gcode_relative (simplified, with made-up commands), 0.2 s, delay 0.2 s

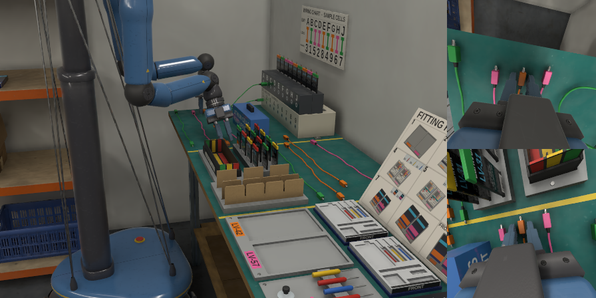R 370 -192 17, 13 -46 -88, -97 14 -21, 24. L 430 226 10, 2 17 -99, 99 -14 0, 24. Base. Camera -253 -1786 622, 33 87 -35, 93 -36 -1

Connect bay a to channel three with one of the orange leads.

T1 G91 G1 X0.5 Y-0.1 Z-0.1 A0.0 B0.0 C0.0 S0.0
T2 G91 G1 X0.0 Y0.0 Z0.0 A0.0 B0.0 C0.0 S0.0
